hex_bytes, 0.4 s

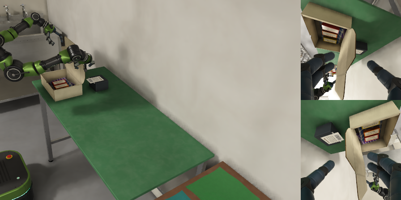R -380 788 1670, -25 71 66, -94 0 -35, 65, tips 0 -42 146, 12 40 146, -12 40 146. L -668 788 2066, 55 71 -44, 63 -1 78, 65, tips 0 41 145, 12 -40 147, -12 -40 147. Base. Camera 1071, 4 52 85, 100 -9 0

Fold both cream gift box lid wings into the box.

8107FC86E8008008007B880080080080080080080080080080580D8678008008007CA800800800800800800800800800800800800
